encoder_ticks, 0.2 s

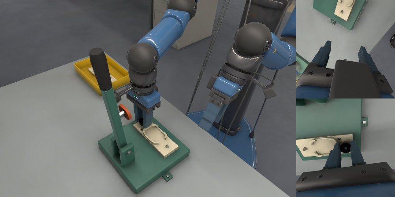R joints -21 37 56 0 -94 -156, 610 -9 65, 0 0 -100, -4 -100 0, 27. L joints -5 6 115 0 -97 -78, 538 173 144, 41 -3 -91, -91 -12 -41, 72. Torso joints 707. Base. Camera 953 349 590, -53 -53 -66, -70 71 1
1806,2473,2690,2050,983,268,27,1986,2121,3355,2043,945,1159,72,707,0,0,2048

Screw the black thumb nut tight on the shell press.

1806,2473,2691,2050,982,394,0,1986,2120,3356,2043,945,1159,73,707,0,0,2048
